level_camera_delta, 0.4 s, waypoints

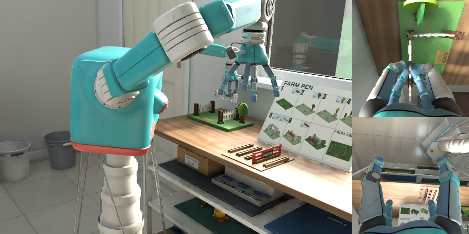R 197 187 937, 0 100 0, 4 0 100, 126, tips 0 -73 123, 72 0 123, 0 72 123, -72 0 123. L 288 384 1841, 1 100 0, -11 0 -99, 3, tips 0 8 122, 9 0 123, 0 -9 122, -8 0 122. Base. Camera 524, 1 27 96, 100 -2 0

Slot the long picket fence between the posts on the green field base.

R500500500 L501509501500500500497t500485491i477501484m502521486r522501484 B500500500
